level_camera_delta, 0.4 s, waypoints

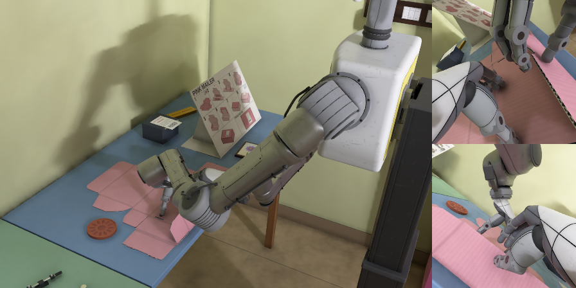R -36 977 1315, -55 82 16, -79 -57 23, 23, tips 15 30 134, 25 70 135, 6 70 135, -11 71 131. L -123 1034 1345, -1 100 3, -31 3 -95, 99, tips 9 7 134, 25 -108 135, 7 -109 135, -11 -109 131. Base. Camera 1051, 2 51 86, 100 -3 0

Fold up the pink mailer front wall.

R483509510499500494494t501506499i500500500m500500500r500500500 L500518498500500498485t502487503i500500500m497496501r500500500 B500500500
